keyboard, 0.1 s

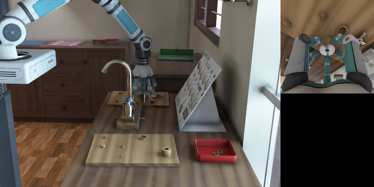R 13 494 1588, 0 100 0, 93 0 -37, 55, tips 0 -35 146, 34 -11 147, 21 28 147, -21 29 146, -34 -10 147. Base. Camera 1352, 0 30 95, 100 0 0

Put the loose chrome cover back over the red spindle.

> f2
